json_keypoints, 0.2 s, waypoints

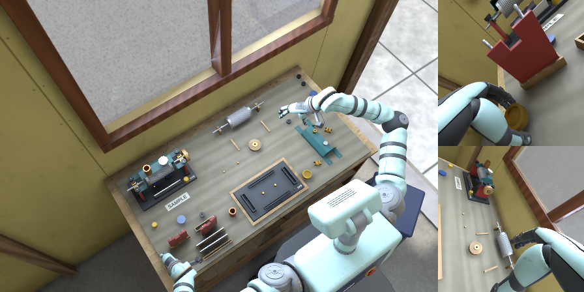R 531 -196 280, 0 0 -100, 82 57 0, 81, tips 13 -10 103, 20 89 104, 5 90 105. L 381 481 34, 0 0 -100, -95 -30 0, 49, tips 13 -9 104, 20 -70 105, 5 -70 105. Base. Camera 45 435 1609, 37 -22 -90, -55 -83 -3
{"right": {"points": [530.8, -196.5, 400.1, 489.6, -224.9, 280.0, 572.5, -168.0, 280.2], "thumb": [12.7, -10.4, 103.3], "index": [19.9, 88.9, 104.3], "middle": [5.3, 89.6, 105.3]}, "left": {"points": [380.8, 480.2, 153.6, 348.2, 470.4, 33.6, 413.5, 490.9, 33.7], "thumb": [12.6, -8.7, 104.5], "index": [19.6, -69.7, 105.4], "middle": [5.3, -69.9, 105.3]}, "base": [0.0, 0.0, 0.000]}

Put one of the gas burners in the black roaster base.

{"right": {"points": [531.1, -196.6, 399.9, 489.9, -224.8, 279.8, 572.8, -167.9, 280.1], "thumb": [12.6, -10.3, 103.3], "index": [19.9, 89.0, 104.3]}, "left": {"points": [382.7, 480.4, 153.9, 350.2, 470.6, 33.9, 415.2, 490.9, 34.0], "thumb": [12.6, -8.7, 104.3], "index": [19.7, -69.3, 105.5], "middle": [5.3, -70.0, 105.5]}, "base": [-0.1, -0.2, 0.000]}
